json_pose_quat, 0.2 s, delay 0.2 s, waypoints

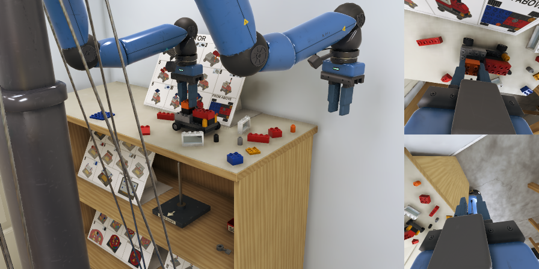R 533 -338 132, 0 0 -100, -26 -97 0, 24. L 452 122 88, 0 0 -100, 2 -100 0, 30. Base. Camera -445 -737 458, 69 62 -36, 66 -75 -3
{"right": {"position": [0.533, -0.338, 0.132], "rotation": [0.000, -0.991, 0.130, 0.000], "gripper": 0.024}, "left": {"position": [0.452, 0.122, 0.088], "rotation": [0.002, -1.000, -0.008, 0.000], "gripper": 0.030}, "base": [0.000, 0.000, 0.000]}

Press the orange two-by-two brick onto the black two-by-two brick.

{"right": {"position": [0.534, -0.338, 0.132], "rotation": [0.000, -0.991, 0.130, 0.001]}, "left": {"position": [0.452, 0.122, 0.077], "rotation": [-0.001, -1.000, -0.007, 0.000], "gripper": 0.000}}
